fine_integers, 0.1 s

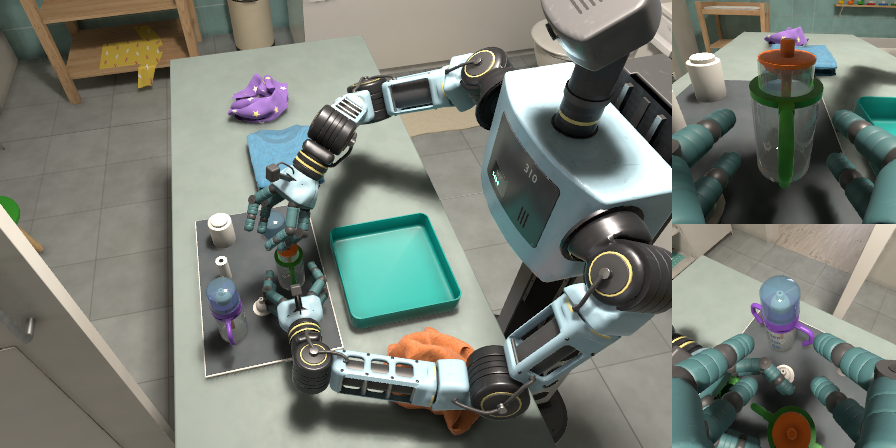R 547 -66 214, 65 38 -66, 51 -86 0, 41, tips 19 -28 131, 19 29 131, -19 29 131, -19 -29 131. L 513 -60 73, 0 -98 -20, -100 -1 1, 68, tips 19 42 131, 19 -42 131, -19 -42 131, -19 42 131. Base. Camera 542 536 937, -13 -63 -76, -98 22 -2
54690,-6629,21389,-25867,-7092,-11716,4093,1857,-2849,13092,1857,2863,13093,-1857,2852,13097,-1857,-2859,13120,51287,-6009,7269,13638,-13421,11028,6762,1857,4185,13140,1857,-4198,13132,-1857,-4198,13132,-1857,4196,13133,0,0,0

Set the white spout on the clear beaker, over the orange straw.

54685,-6613,21391,-25873,-7099,-11718,4135,1857,-2846,13105,1857,2898,13098,-1857,2888,13102,-1857,-2894,13126,51228,-7389,7442,14664,-13890,10926,6818,1857,4206,13140,1857,-4236,13131,-1857,-4236,13131,-1857,4234,13132,-9,6,-1
